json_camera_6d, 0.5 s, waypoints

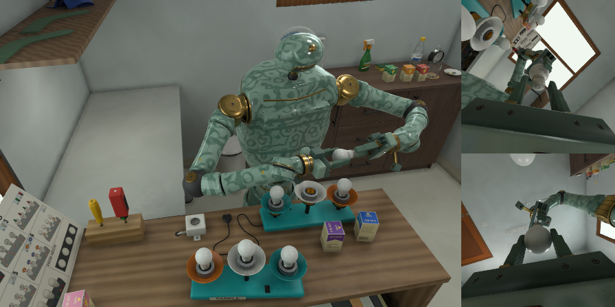R 359 8 1023, 94 -19 27, -33 -57 75, 48. L 413 -3 1039, -95 22 -24, 13 -40 -91, 42. Base. Camera 949, -3 -79 -61
{"right": {"position": [0.359, 0.008, 1.023], "rotation": [-0.011, 0.801, 0.599, -0.333, -0.568, 0.753], "gripper": 0.048}, "left": {"position": [0.413, -0.003, 1.039], "rotation": [0.293, 0.890, -0.349, 0.134, -0.399, -0.907], "gripper": 0.042}, "base": [0.000, 0.000, 0.000]}

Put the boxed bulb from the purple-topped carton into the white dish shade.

{"right": {"position": [0.324, 0.007, 1.013], "rotation": [-0.223, 0.854, 0.470, -0.515, -0.513, 0.687], "gripper": 0.044}, "left": {"position": [0.441, -0.010, 1.045], "rotation": [0.292, 0.890, -0.349, 0.132, -0.399, -0.907], "gripper": 0.042}, "base": [0.000, 0.000, 0.000]}
